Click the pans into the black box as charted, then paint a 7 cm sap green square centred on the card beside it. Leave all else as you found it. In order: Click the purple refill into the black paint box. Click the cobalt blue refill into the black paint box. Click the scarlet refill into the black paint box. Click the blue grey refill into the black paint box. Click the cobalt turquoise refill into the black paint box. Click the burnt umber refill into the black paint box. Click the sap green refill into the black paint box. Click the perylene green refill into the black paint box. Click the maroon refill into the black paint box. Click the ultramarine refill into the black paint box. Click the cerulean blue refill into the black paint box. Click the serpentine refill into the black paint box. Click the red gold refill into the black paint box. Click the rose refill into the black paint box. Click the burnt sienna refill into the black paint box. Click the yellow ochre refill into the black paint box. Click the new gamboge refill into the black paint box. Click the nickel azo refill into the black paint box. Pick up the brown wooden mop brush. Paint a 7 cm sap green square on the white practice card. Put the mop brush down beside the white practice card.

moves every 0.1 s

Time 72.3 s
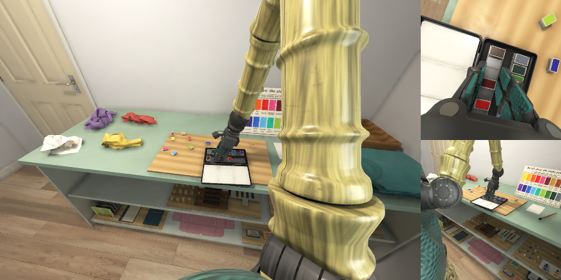C536 R514632396466594502505500600029e540471340 E460536

hold
R500505500
R500502500500500500510
R500501500500500500509
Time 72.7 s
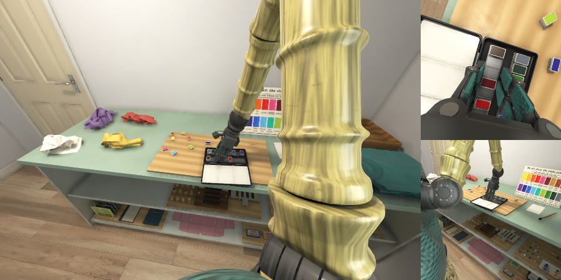C536 R514632396466594502505500600039e539471339 E460536

hold
hold
R499497499
R499489499
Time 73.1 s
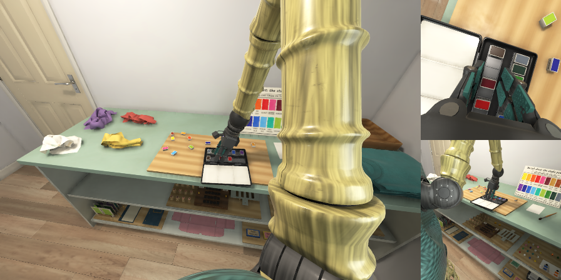C536 R514631396466594502505500600038e540471339 E460536

R499481500
R498483502500495500500
R496491506500490500503
R494497513499483500500
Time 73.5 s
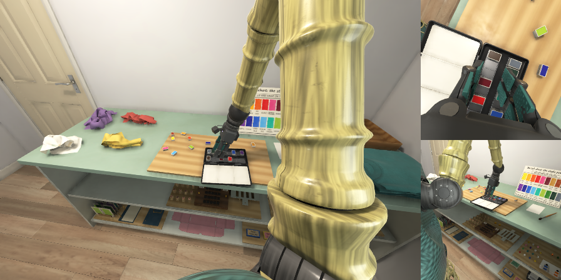C536 R512625398466594498494500600041e537468335 E460536

R492498517499476500500
R490498517500473500500
R490498517500473500504
R491499517500473500500
